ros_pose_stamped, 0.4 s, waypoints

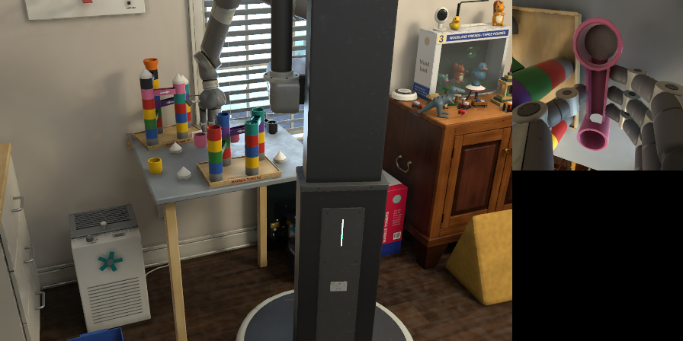R 493 357 807, -23 -9 -97, 90 35 -25, 23, tips 0 -24 174, 30 23 178, 0 22 178, -30 22 178. Base. Camera -1356 247 1526, 91 -2 -42, -2 -100 -1
pose: {position: {x: 0.4933, y: 0.3567, z: 0.8073}, orientation: {x: -0.559, y: -0.820, z: 0.102, w: 0.071}}
gripper: {position: 0.0232}
thumb: {thumb_x: 0.0000, thumb_y: -0.0241, thumb_z: 0.1745}
index: {index_x: 0.0303, index_y: 0.0226, index_z: 0.1777}
middle: {middle_x: 0.0000, middle_y: 0.0224, middle_z: 0.1779}
ring: {ring_x: -0.0303, ring_y: 0.0223, ring_z: 0.1775}
base: {forward: 0.0000, left: 0.0000, turn_left: 0.000}

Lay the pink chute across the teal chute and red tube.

pose: {position: {x: 0.4905, y: 0.3560, z: 0.9063}, orientation: {x: -0.563, y: -0.816, z: 0.107, w: 0.074}}
gripper: {position: 0.0088}
thumb: {thumb_x: 0.0000, thumb_y: -0.0136, thumb_z: 0.1715}
index: {index_x: 0.0303, index_y: 0.0145, index_z: 0.1753}
middle: {middle_x: 0.0000, middle_y: 0.0141, middle_z: 0.1753}
ring: {ring_x: -0.0303, ring_y: 0.0153, ring_z: 0.1755}
